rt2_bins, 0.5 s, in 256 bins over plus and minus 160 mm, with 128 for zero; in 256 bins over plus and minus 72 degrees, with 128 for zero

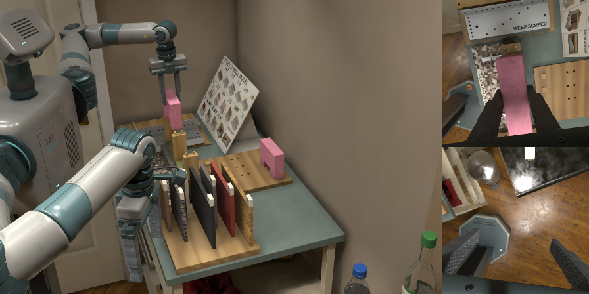R 439 -282 380, 0 0 -100, 0 -100 0, 128. L 234 627 297, 0 0 -100, 88 48 1, 41. Base. Camera 784 -1100 1146, -18 84 -51, 98 19 -4

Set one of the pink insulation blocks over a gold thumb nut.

0 128 128 128 128 128 128 0 128 129 109 127 129 129 185 128 128 128
